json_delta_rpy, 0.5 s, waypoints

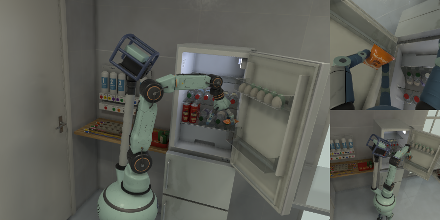R 497 26 462, 47 -1 -88, -9 99 -6, 96, tips 0 -45 147, 97 56 127, -8 6 147. Base. Camera -227 -1138 925, 27 91 -31, 96 -26 7

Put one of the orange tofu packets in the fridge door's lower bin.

{"arm": {"position": {"x": 72.9, "y": 5.3, "z": -19.4}, "rotation": {"roll": -0.5, "pitch": 2.2, "yaw": -0.3}, "grip": 0.65, "thumb": {"thumb_x": 0.0, "thumb_y": 2.4, "thumb_z": -0.2}, "index": {"index_x": 0.5, "index_y": 0.2, "index_z": -0.6}, "middle": {"middle_x": 1.1, "middle_y": -2.9, "middle_z": -0.8}}, "base": {"forward": -0.1, "left": 0.0, "turn_left": 0.0}}
